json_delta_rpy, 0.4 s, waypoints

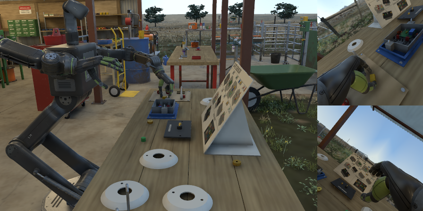R 329 -400 245, 67 19 -71, 69 19 70, 70, tips 15 5 125, 21 89 126, 4 89 125, -12 90 122, -27 91 108. L 471 187 19, -9 -23 -97, -92 38 0, 19, tips 14 -23 124, 15 -70 125, 6 -44 74, -10 -41 66, -21 -40 60. Base. Camera 636 -1460 460, -12 95 -29, 99 12 -3

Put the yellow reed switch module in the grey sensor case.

{"right": {"position": {"x": 0.2, "y": -0.2, "z": 0.1}, "rotation": {"roll": 0.1, "pitch": -0.1, "yaw": 0.0}, "thumb": {"thumb_x": 0.2, "thumb_y": 0.2, "thumb_z": -0.4}, "index": {"index_x": -0.1, "index_y": 0.3, "index_z": -0.1}, "middle": {"middle_x": 0.0, "middle_y": -0.2, "middle_z": 0.0}, "ring": {"ring_x": 0.0, "ring_y": -0.2, "ring_z": 0.0}, "little": {"little_x": -0.1, "little_y": 0.4, "little_z": 0.1}}, "left": {"position": {"x": 0.6, "y": -1.2, "z": 0.8}, "rotation": {"roll": 16.4, "pitch": -6.9, "yaw": -1.0}, "grip": 0.19, "thumb": {"thumb_x": 0.6, "thumb_y": -0.5, "thumb_z": 0.0}, "index": {"index_x": 0.7, "index_y": 0.2, "index_z": -0.6}, "middle": {"middle_x": -0.1, "middle_y": -0.2, "middle_z": 0.3}, "ring": {"ring_x": -0.1, "ring_y": -0.1, "ring_z": -0.6}, "little": {"little_x": -0.5, "little_y": 0.1, "little_z": -0.6}}, "base": {"forward": -0.3, "left": -0.5, "turn_left": 0.0}}
